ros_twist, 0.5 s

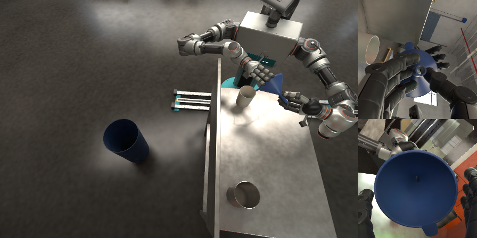R 543 103 721, 52 85 4, 55 -36 75, 126, tips 0 -75 145, 23 74 147, 0 74 146, -23 74 147. L 594 180 715, -9 -100 0, 19 -2 98, 14, tips 0 17 145, 23 -6 146, 0 -14 147, -23 -6 146. Base. Camera 1185 -12 1368, -38 -26 -89, -47 88 -6

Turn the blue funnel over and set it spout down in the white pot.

right_twist: {linear: {x: 0.000, y: 0.000, z: 0.000}, angular: {x: 0.00, y: 0.00, z: 0.00}}
right_gripper: {position: 0.098}
right_thumb: {thumb_x: 0.000, thumb_y: 0.017, thumb_z: 0.001}
right_index: {index_x: 0.000, index_y: -0.038, index_z: 0.001}
right_middle: {middle_x: 0.000, middle_y: -0.030, middle_z: 0.002}
right_ring: {ring_x: 0.000, ring_y: -0.040, ring_z: 0.001}
left_twist: {linear: {x: 0.000, y: 0.000, z: 0.000}, angular: {x: 0.00, y: 0.00, z: 0.00}}
left_gripper: {position: 0.001}
left_thumb: {thumb_x: 0.000, thumb_y: 0.000, thumb_z: 0.000}
left_index: {index_x: 0.000, index_y: 0.000, index_z: 0.000}
left_middle: {middle_x: 0.000, middle_y: 0.000, middle_z: 0.000}
left_ring: {ring_x: 0.000, ring_y: 0.000, ring_z: 0.000}
cmd_vel: {linear: {x: 0.000, y: 0.000}, angular: {z: 0.000}}
